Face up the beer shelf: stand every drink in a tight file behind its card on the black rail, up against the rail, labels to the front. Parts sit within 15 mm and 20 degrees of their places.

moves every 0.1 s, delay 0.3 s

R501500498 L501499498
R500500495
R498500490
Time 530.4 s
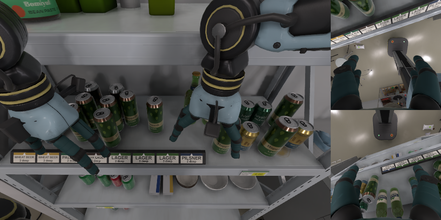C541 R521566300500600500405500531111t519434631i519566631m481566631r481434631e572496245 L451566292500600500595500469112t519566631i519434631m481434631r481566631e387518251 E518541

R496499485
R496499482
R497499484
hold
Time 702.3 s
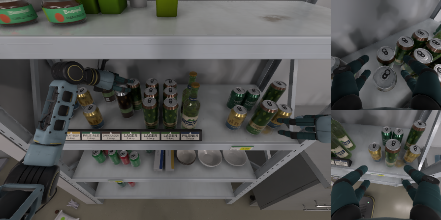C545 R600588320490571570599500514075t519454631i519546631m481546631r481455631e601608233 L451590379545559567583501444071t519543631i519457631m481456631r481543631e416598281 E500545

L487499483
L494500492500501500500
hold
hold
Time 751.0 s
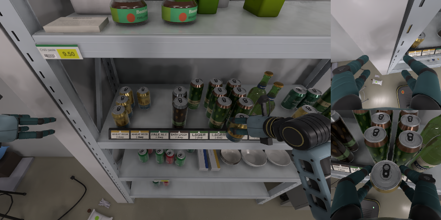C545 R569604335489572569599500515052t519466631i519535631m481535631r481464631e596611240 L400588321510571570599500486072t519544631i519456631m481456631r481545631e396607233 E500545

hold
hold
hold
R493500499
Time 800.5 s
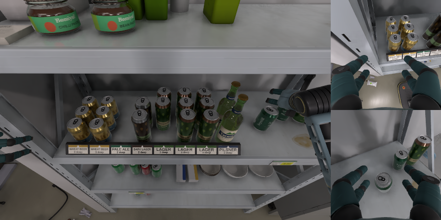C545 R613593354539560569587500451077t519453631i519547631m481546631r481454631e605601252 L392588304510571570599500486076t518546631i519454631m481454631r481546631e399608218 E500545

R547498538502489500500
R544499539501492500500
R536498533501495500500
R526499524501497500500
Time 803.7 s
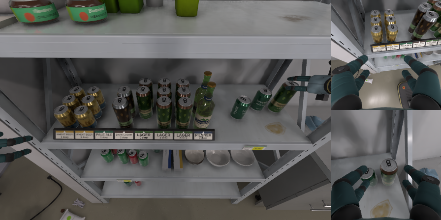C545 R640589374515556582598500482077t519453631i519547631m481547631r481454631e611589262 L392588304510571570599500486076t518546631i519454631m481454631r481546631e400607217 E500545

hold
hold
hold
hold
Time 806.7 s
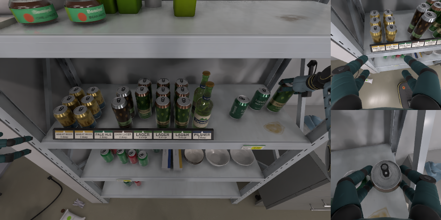C545 R644604389513571570598500482053t519466630i519535631m481535631r481466631e601575283 L392588304510571570599500486076t518546631i519454631m481454631r481546631e399608218 E500545

R499490498499500500500
R498492497
R498494497
R498494497
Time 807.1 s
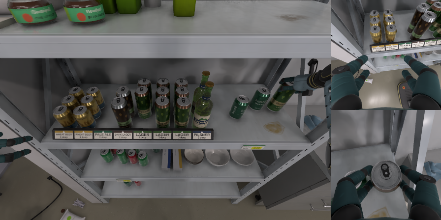C545 R644602389512572569598500482052t519466630i519535631m481535631r481466631e600573283 L392588304510571570599500486076t518546631i519454631m481454631r481546631e399607217 E500545

hold
hold
R495497490
R490497481500499499500
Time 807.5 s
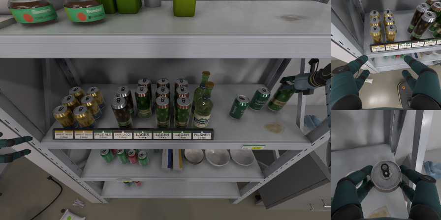C545 R644601388512572568598500482052t519466630i519535631m481535631r481466631e601573284 L392588304510571570599500486076t518546631i519454631m481454631r481546631e399608218 E500545

R487498475
R484499473500498500500
R476499468
R466499464500497501500
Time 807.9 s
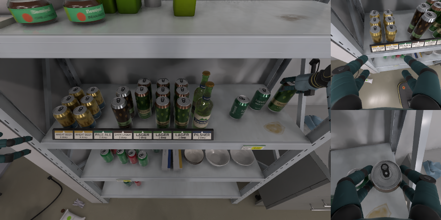C545 R643601386513572568598500482052t519467630i519535631m481535631r481466631e602576281 L392588304510571570599500486076t518546631i519454631m481454631r481546631e399607217 E500545

R453498461500496500500
R444498462500495500500e509523461
R437499464e505519466
R435499466499496501500
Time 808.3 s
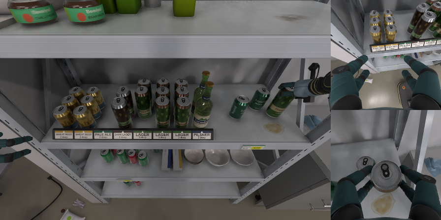C545 R634601375511572569599500484052t519467630i519535631m481535631r481466631e606586270 L392588304510571570599500486076t518546631i519454631m481454631r481546631e399608218 E500545

R434499467499496501500
R434499469499495501500
R433499470
R434498471500496501500
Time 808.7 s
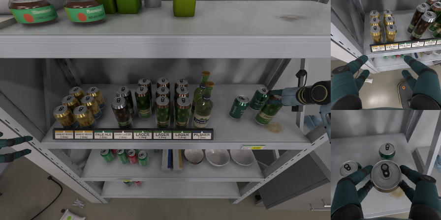C545 R614601364509571569599499488052t519467630i519535631m481535631r481466631e609594257 L392588304510571570599500486076t518546631i519454631m481454631r481546631e399608218 E500545

R437497473500496501500
R441495475
R444485477500497501500e492504510
R446476477500497501500e492500519
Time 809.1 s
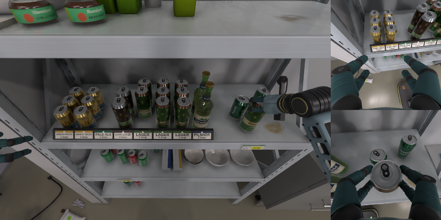C545 R592601355506572570600499493052t519467630i519535631m481535631r481466631e607599252 L392588304510571570599500486076t518546631i519454631m481454631r481546631e399608218 E500545

R448474478500497500500e490499523
R448479479499497500500e486501525
R446487479499497500500e483503525
R443493479500497501500
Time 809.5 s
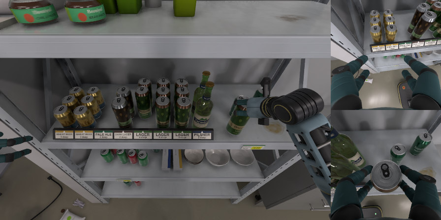C545 R573596347503571570600500496052t519467630i519535631m481535631r481466631e604601254 L392588304510571570599500486076t518546631i519454631m481454631r481546631e399607218 E500545

R441496480500497501500
R440497482
R438498486500497500500
R437498490
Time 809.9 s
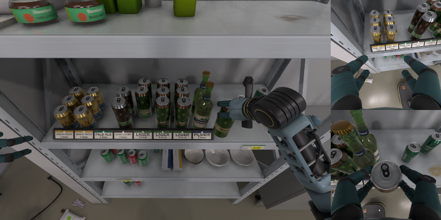C545 R555593341501572570600499499052t519467630i519535631m481535631r481466631e599602262 L392588304510571570599500486076t518546631i519454631m481454631r481546631e399607218 E500545

R437498494500497500500t499516496i501473493m501472493r501528492e458499530
R438498496t499516497i501474494m501473494r501527493e456497528
R438498497500497501500e455495525
R438498498t499515497i501474494m501474494r501526493e454495522
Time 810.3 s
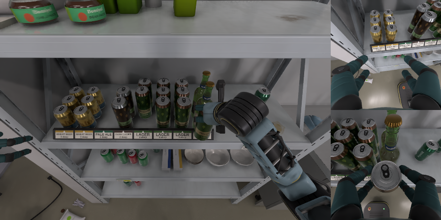C545 R534593337500572570600499501051t519467630i519535631m481535631r481466631e587604272 L392588304510571570599500486076t518546631i519454631m481454631r481546631e399607218 E500545

R438498499500497501500e453493519
R438497500i501475494m501474494r501526493e452491516
R438497503e452488514
R440497508e452486511
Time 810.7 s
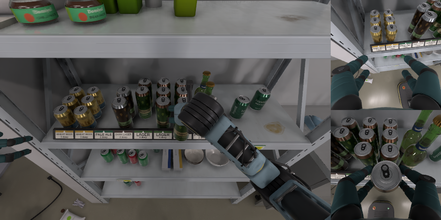C545 R513593337498572569600499503051t519467630i519535631m481535631r481466631e572603281 L392588304510571570599500486076t518546631i519454631m481454631r481546631e400607218 E500545

R443498516501500501500e454482510
R448498525501502501500i501475494m501474494r501526493e456479509
R456498536501503501500i501475494m501474494r501526493e461475509
R466498542501504501500i501475494m501474494r501526493e466474508
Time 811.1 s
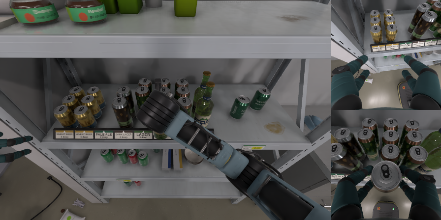C545 R492593339498572569600499504051t519467630i519535631m481535631r481466631e555599286 L392588304510571570599500486076t518546631i519454631m481454631r481546631e400608218 E500545

R479499540501505501500i501475494m501474494r501526493e474477506
R489501532501504502500i501475494m501474494r501526493e482483504
R496508519501503502500i501475494m501474494r501526493e491492502
R500515509i501475494m501474494r501526493
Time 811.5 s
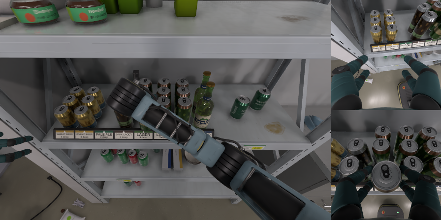C545 R477593352501572569600498500051t519467630i519535631m481535631r481466631e541591289 L392588304510571570599500486076t518546631i519454631m481454631r481546631e400608218 E500545

R502521501i501475494m501474494r501526493
R502523498500500500500i501475494m501474494r501526493
R502520497i501475494m501474494r501526493
R502515497i501475494m501474494r501526493
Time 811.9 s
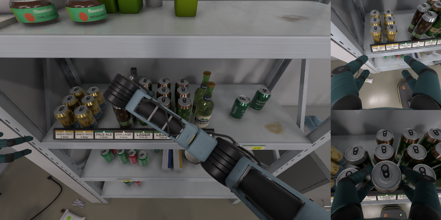C545 R474596358503572570600500496051t519467630i519535631m481535631r481466631e536587290 L392588304510571570599500486076t518546631i519454631m481454631r481546631e400608218 E500545

R501509497i501475494m501474494r501526493
Ri501475494m501474494r501526493
Ri501474494m501474494r501526493
Ri501474494m501473494r501526493
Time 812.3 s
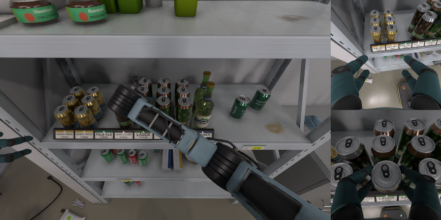C545 R474603358503572570600499496051t519467630i519535631m481535631r481466631e537590288 L392588304510571570599500486076t518546631i519454631m481454631r481546631e400608218 E500545

Ri501474494m501474494r501526493
Ri501474494m501474494r501526493
R502504500t500508499i501487498m501486498r501513498
R502503499t499500500i500499500m500499500r500499500
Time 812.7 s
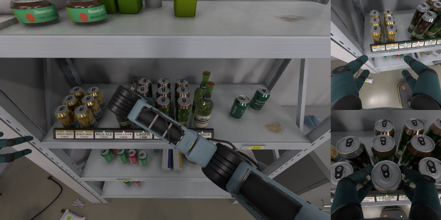C545 R474603359503571570600499496051t519467630i519535631m481535631r481466631e537590289 L392588304510571570599500486076t518546631i519454631m481454631r481546631e400608218 E500545

R502502499t500498500i500502500m500502500r500498500
Rt500496500i500504500m500504500r500496500
Rt500490500i500509500m500509500r500491500
R502500499t500489500i500509500m500509500r500491500
R502494496t499492500i500508500m500505500r500493500
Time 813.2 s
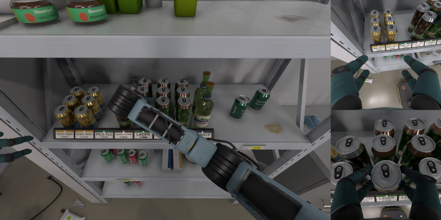C545 R474603359503571570600499496056t519465630i519537631m481537631r481464631e537590289 L392588304510571570599500486076t518546631i519454631m481454631r481546631e400608218 E500545

R503485493t499498500i500502500r500497500
R506476488i500499500
R512468484501500500500
R523466480e515500505
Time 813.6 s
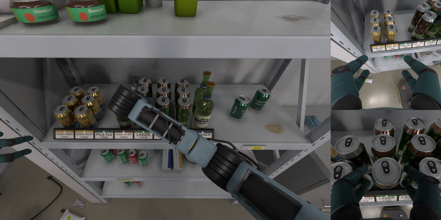C545 R475603358503572570600499496075t519454630i519546631m481545631r481456631e538591288 L392588304510571570599500486076t518546631i519454631m481454631r481546631e400607218 E500545

R537470478502499500500e526505505
R551478480501499500500e538511502
R563488485501498500500e547516498
R570494489e552517494
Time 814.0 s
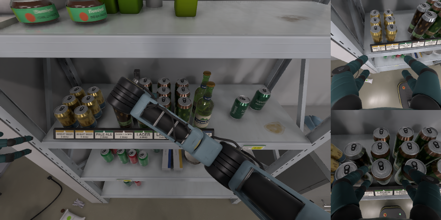C545 R479593353502571570600500497073t518455631i519545631m481545631r481456631e540590289 L392588304510571570599500486076t518546631i519454631m481454631r481546631e400607218 E500545

R573498491500498499500e555516490
R573500492e555514486
R573500492499498499500e555512482
R573500493499498499500e555510478
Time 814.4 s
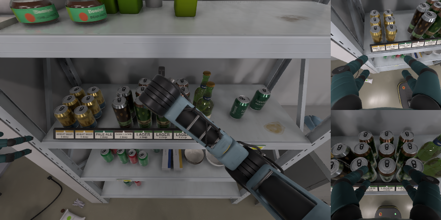C545 R499588348500570572600501500073t518455631i519545631m481545631r481456631e554595289 L392588304510571570599500486076t518546631i519454631m481454631r481546631e400608218 E500545

R574500495499498499500e555507474
R575500497500498499500e554504470
R575500499500497499500e552502466
R574499502e547499466
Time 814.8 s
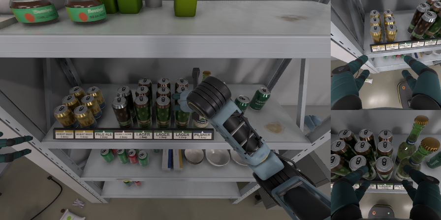C545 R523588346498570571600501503073t518455631i519545631m481545631r481456631e573600283 L392588304510571570599500486076t518546631i519454631m481454631r481546631e400607218 E500545

R572499507500500499500e541496468
R570499513501504499500e533494473
R568500520503508500500e525494478
R565500525505511500500e518495483
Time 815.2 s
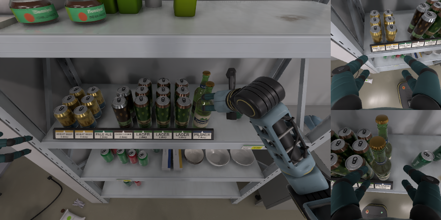C545 R547588347496570571600500506073t518455631i519545631m481545631r481456631e591601272 L392588304510571570599500486076t518546631i519454631m481454631r481546631e399608218 E500545

R564500527507513499500e514496487
R564500529508514498500e510496490
R564501529509515498500e508497492
R563500530509515498500
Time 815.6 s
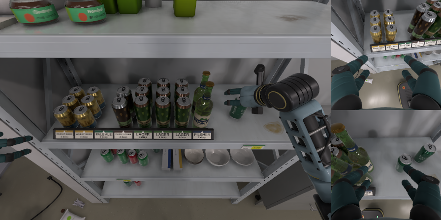C545 R570588354501568573600501498073t518455631i519545631m481545631r481456631e600599264 L392588304510571570599500486076t518546631i519454631m481454631r481546631e399608218 E500545

R562500531509515498500
R560500532507516498500
R556500533505517498500
R547500530503517498500
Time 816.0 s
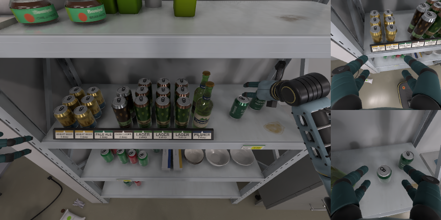C545 R592588364515561578598500481073t518455631i519545631m481545631r481456631e603598261 L392588304510571570599500486076t518546631i519454631m481454631r481546631e399608218 E500545

R535500524502514499500
R522499516502510499500
hold
R503499502
